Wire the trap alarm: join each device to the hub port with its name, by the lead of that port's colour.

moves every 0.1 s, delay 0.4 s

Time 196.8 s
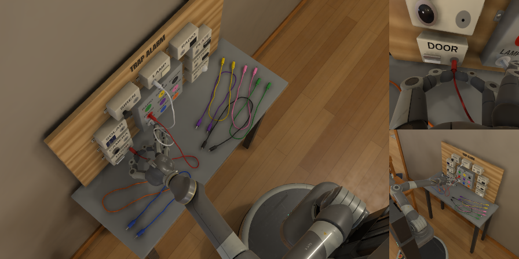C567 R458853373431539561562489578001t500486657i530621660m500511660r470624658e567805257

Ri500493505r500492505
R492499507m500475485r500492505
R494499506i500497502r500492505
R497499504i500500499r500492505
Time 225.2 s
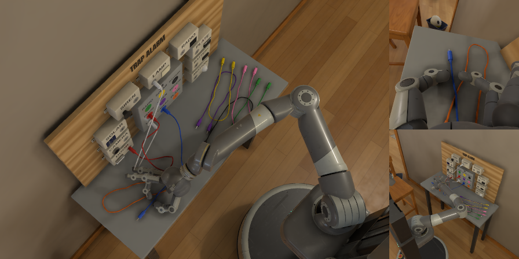C567 R472865332430556456435474571018t500478658i530624657m500519660r470630652e605820412

R508489507493492495500r500458524
R513485507492493494500r500466518
R515482507493494494500r500475513
R518481507494496495500r500484508
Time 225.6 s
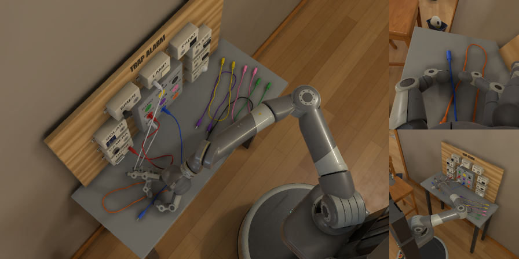C567 R472863333430556455435476572018t500478658i530624657m500519660r470623659e606820412

R521481508495498496500r500493503
R523481506r500503498
R525482504498499498500r500513493
R525484501499500498500r500523487
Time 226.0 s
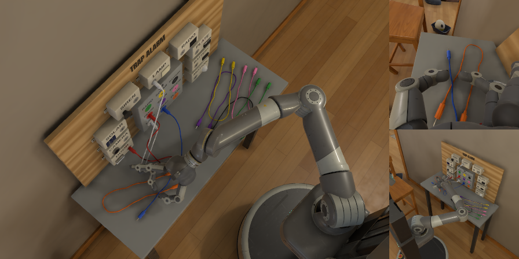C567 R478856338434556450431483571018t500478658i530624657m500519660r470597676e613824415

R524486499r500528482
R518490498499500499500r500522485
R513494498r500513490
R507497497
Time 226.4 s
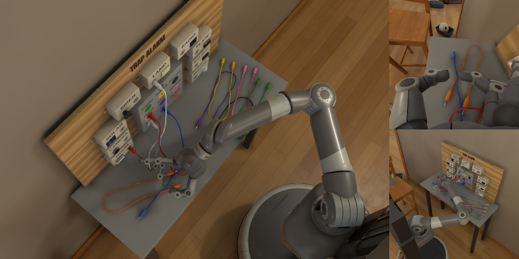C567 R488848341436556447431489571018t500478658i530624657m500519660r470595676e622822416

hold
hold
hold
hold
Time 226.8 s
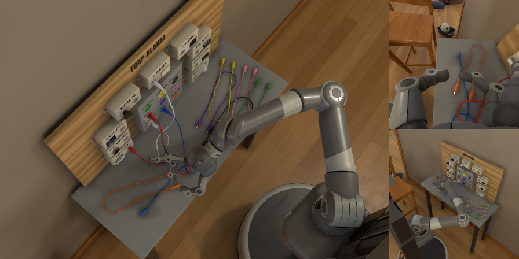C567 R496843340437556447431490572018t500478658i530624657m500519660r470623659e630819416

R494500497500506499500
R488500494501512498500
R484499490502515497500e488454487
R481498491501518496500e482457485
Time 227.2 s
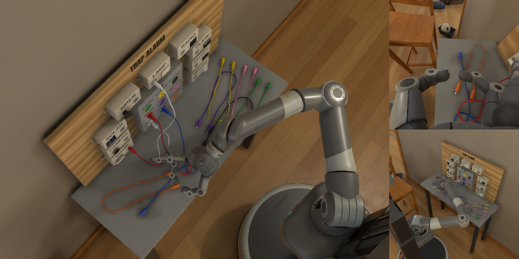C567 R497843340437556447431490571018t500478658i530624657m500519660r470624657e630819416

R479498491500520496500e478457481
R479497491500520496500e476451475
R479496492500521496500e474446467
R476495493500523496500e470444459
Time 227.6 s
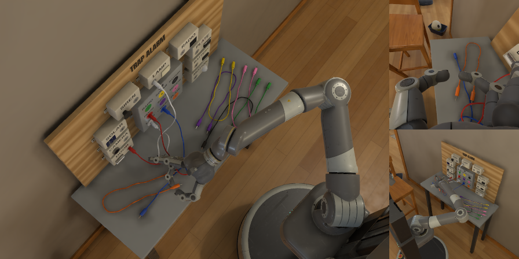C567 R491843337431560459444492583018t500478658i530624657m500519660r470624657e627806413

R474495495499526495500e465448452
R472494499498527494500e464457450
R473494502498527494500e465463446
R473493505497527495500e466472449
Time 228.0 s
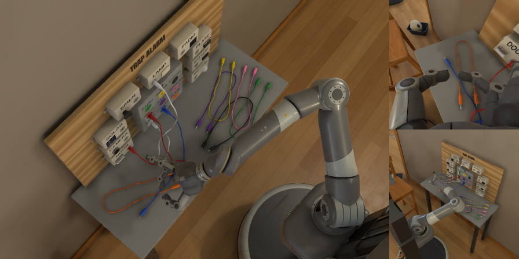C567 R482842334426564481472496596018t500478658i530624657m500519660r470624657e617785402

R473490505496526495500
R473488503495525495500
R474486496495523495500
R481484486496516496500
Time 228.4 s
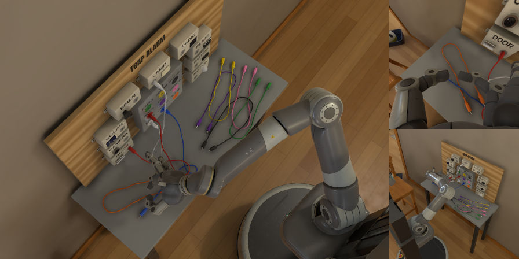C567 R469840335430571508511500599018t500478658i530624657m500519660r470624657e601766381

R488483480497509498500
R494485481498505499500
R497490486
R499496493
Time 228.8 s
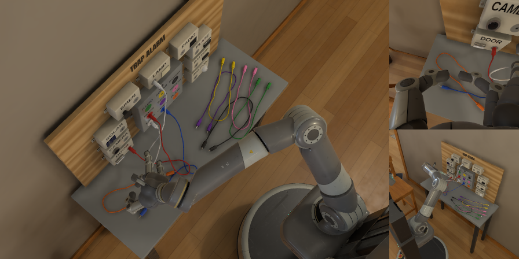C567 R458834334441577525546506589018t500478658i530624657m500519660r470624657e586763364

hold
R500500500
hold
hold
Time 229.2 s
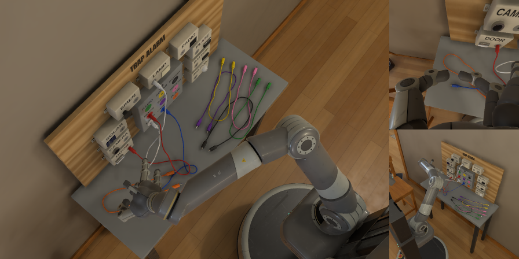C567 R456829327444579527551507585018t500478658i530624657m500519660r470624657e580763356

hold
R506503493502493500500
R512506486505485501500e511498512
R516510482507478503500
R517515482507472504500
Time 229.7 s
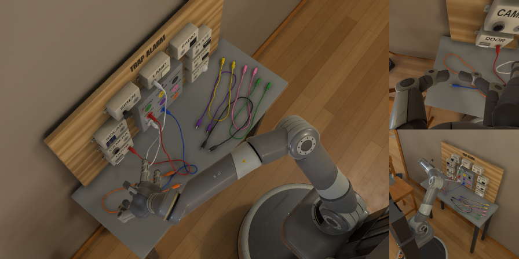C567 R456829327444579527551507586018t500478658i530624657m500519660r470624657e580763356

R515519487507467506500e520512540
R510520494506466507500e517526552
R506521502504467507500e515539558
R505519506502469508500e514549558
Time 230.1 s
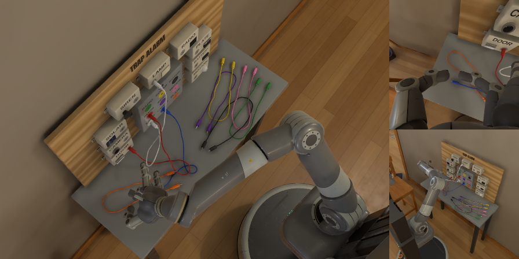C567 R460831322438576520533502594018t500478658i530624657m500519660r470624657e584762361

R505518509500473507500e513554554
R504517509499477506500
R503517509498479506500
R504517510498480505500
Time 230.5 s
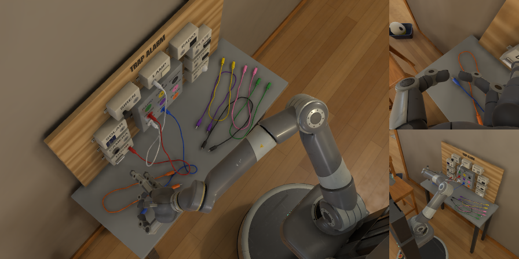C567 R465840318428569494484492598018t500478658i530624657m500519660r470624657e592771380

R504519512498481505500
R504521512498481504500e505567522
R505522513498482504500e505560515
R505520512498485504500e504552509
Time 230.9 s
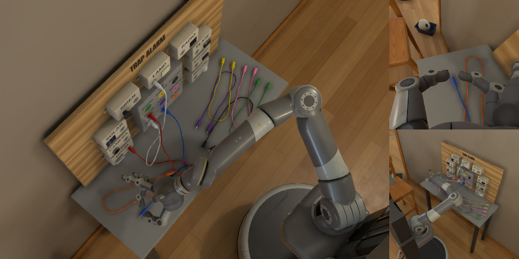C567 R467847320428561467450489586018t500478658i530624657m500519660r470624657e596794400

R504517510499489502500
R502510506500494501500
R501503502500498500500
hold
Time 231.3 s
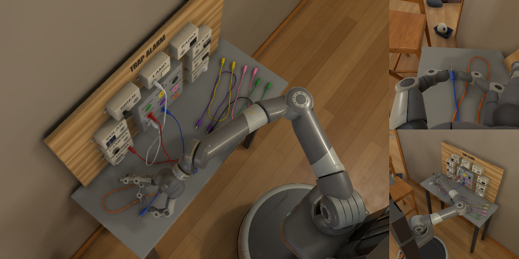C567 R469856325437556446429487569018t500478658i530624657m500519660r470624657e599821410

hold
hold
R497505499500499500500
R495510497
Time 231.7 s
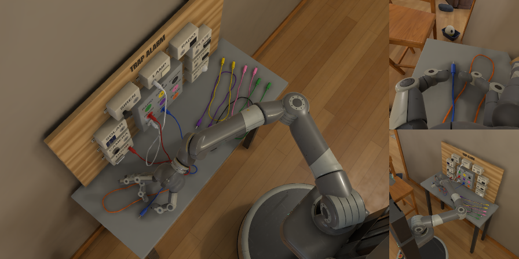C567 R470860328442554439422486562018t500478658i530624657m500519660r470624657e600833411

R492513492500499500500
R490513489
R491512490
R494508493
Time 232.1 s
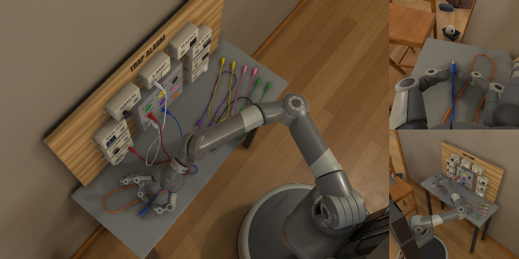C567 R469862328442554438422486561018t500478658i530624657m500519660r470624657e599833411

R498504497
hold
R500500500r500502498
hold
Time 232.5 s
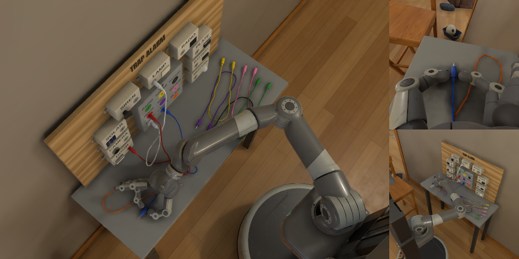C567 R465867324443554438421486560018t500478658i530624657m500519660r470624657e594836409

Rt500504500m500496500r500499500
Rt500505500m500495500r500499501
Rm500495500r500499501
Rt500504500m500495500
Rt500503500m500495500
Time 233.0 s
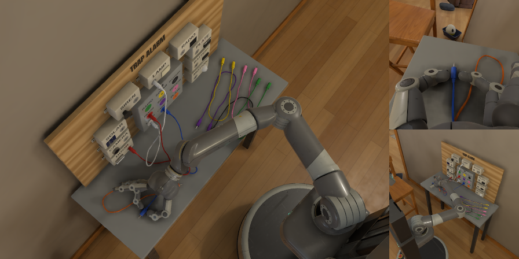C567 R465867323443554438422486560018t500478658i530624657m500519660r470626656e594837409

Rt500504500m500495500
Rt500501499m500496498r500499501
Rt500505496i500496504m500490493r500494505
Ri500493506m500489493r500493506
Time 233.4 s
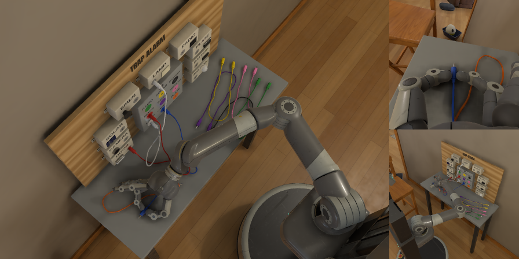C567 R465867323443554438422486560008t500483658i530624657m500514660r470625656e594837409

Ri500492506m500491494r500493506
Rt500508496i500492506m500487493r500492506
Rt500509495i500492506m500486492r500492506
Rt500510495i500492505m500484491r500492506
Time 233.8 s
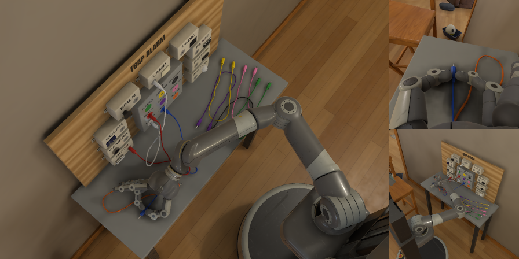C567 R465867323443554438422486560006t500483658i530624658m500512661r470624657e594836409

Rt500511494i500492505m500482489r500492506
R501499499t500514491i500492505m500477485
R501488497499504499500t500518489i500492505m500472480r500492506
R502475495500509499500t500519488i500492505m500471479r500492506
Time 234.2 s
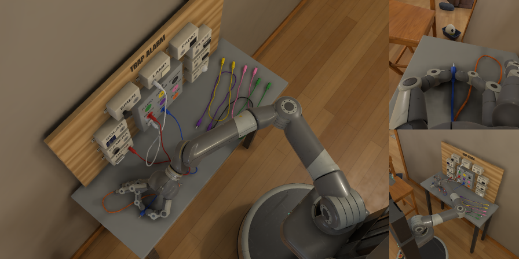C567 R465867323442554439422485560006t500483658i530614666m500512661r470620661e594836409

R503468495501513498500i500492504r500492505e506455499
R503467496500516498500m500470478r500492505e505457496
R503467496500518499500r500492505e506449492
R504470496501518499500i500498501r500492505e506440486
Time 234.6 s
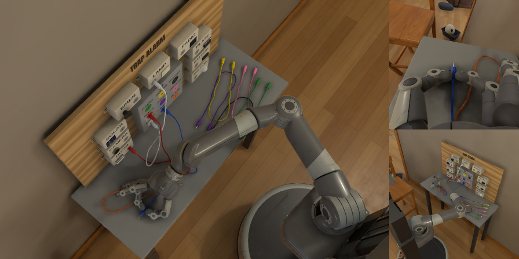C567 R465865323441554440423485562006t500483658i530604672m500512661r470614666e594833409

R504474496502518499500e504440480
R503476497501519498500
R503476498501520498500
R504475500501522498500e499450468
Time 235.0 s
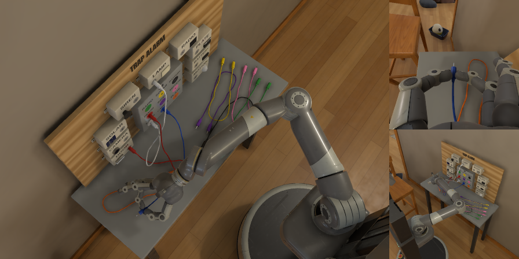C567 R466851321430556455439486578005t500484659i530596676m500512661r470604672e597812407

R504474501502525499500e497450462
R505474503502527499500e497448453
R505474506502529498500e497449445
R506475511503530498500e496454440
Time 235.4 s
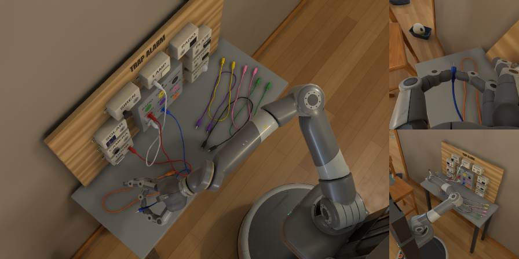C567 R468840321422558478463485592005t500484659i530595676m500512661r470599675e598787397

R506477518504532498500e493462438
R505478526505534498500e488473442
R497483536507531498500e480489457
R489491547508526498500e472503475
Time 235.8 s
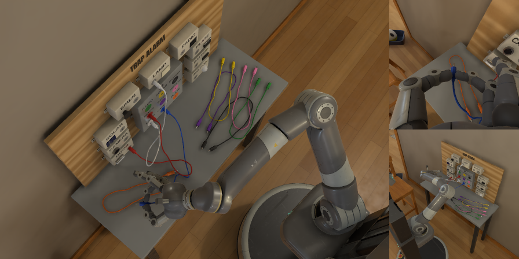C567 R470829323421560511502483599005t500484659i530595676m500512661r470599675e598765378

R482503555507518498500e472513496
R478512556506509498500e477519511
R480519555504504499500e484520519
R483520549503501500500e490518522
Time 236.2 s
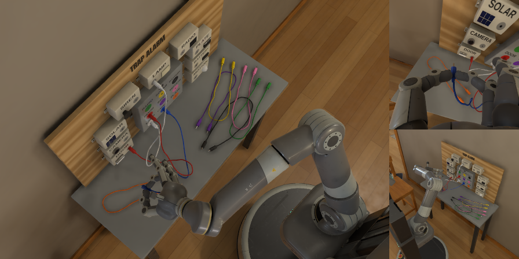C567 R471819335436559550545476586005t500484659i530595676m500512661r470599675e593754355

R487517539
R491514528
R495508515
Rt500518488i500499500m500472479
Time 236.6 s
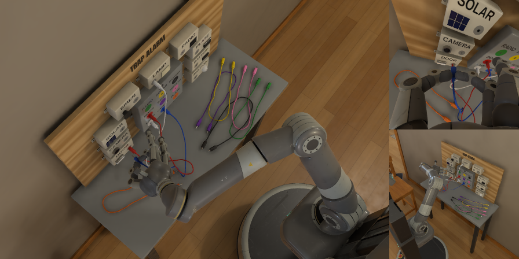C567 R462823359448555565559468574005t500484659i530595676m500512661r470599675e584761358

Rt500515491i500497501m500476484r500498500
Rt500512493i500495502m500481488r500497501
Rt500509494i500497501m500484490r500497501
Ri500499500r500496501
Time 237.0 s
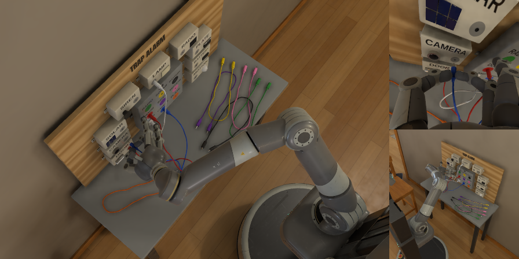C567 R458828372448554566559467574005t500484659i530595676m500512661r470599675e582765364

Ri500502499r500497501
hold
Ri500512495r500513493
Ri500517491r500517491
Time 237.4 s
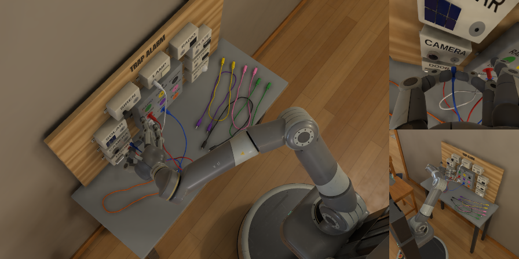C567 R458828372447554566559467574005t500484659i530591678m500512661r470596676e582765364

Ri500517490r500517490
Ri500517489r500516489
Ri500515489r500515489
Ri500512491
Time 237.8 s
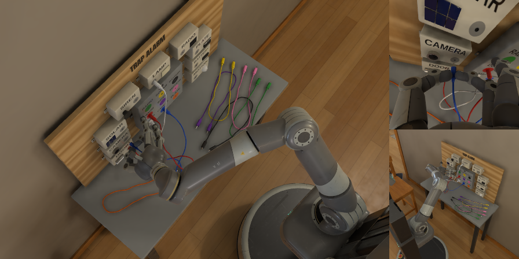C567 R458828372447554566559467574005t500484659i530595676m500512661r470596676e582765364

Ri500509493r500507494
Ri500506495r500505496
hold
hold
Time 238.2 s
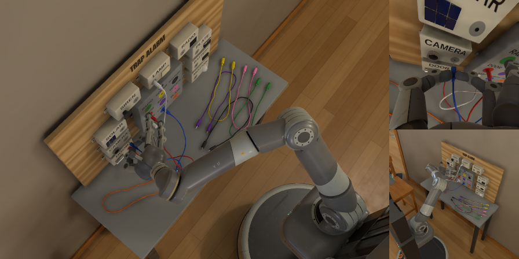C567 R458828372447554566559467574005t500484659i530617663m500512661r470618662e582765364

hold
hold
R500500501
R499499502
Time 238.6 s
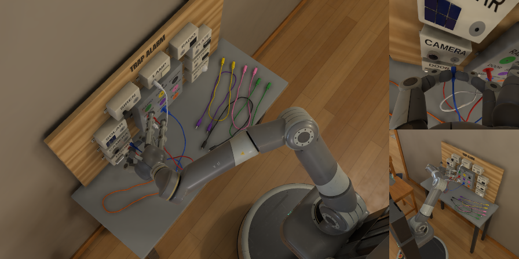C567 R458828372447554566559467574005t500484659i530625657m500512661r470627655e582765364

R497499504500501500500
R496500504
R496501503
R497500503
R497500503
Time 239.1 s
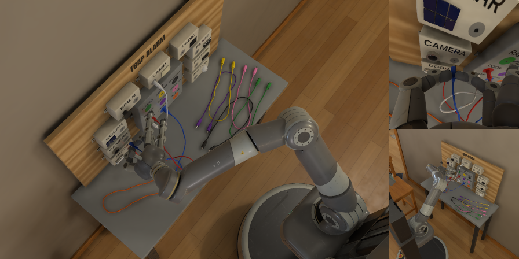C567 R457828373448554566559467574005t500484659i530623659m500512661r470627655e582765364

R496500503
R495499504
R495499504
R496500504
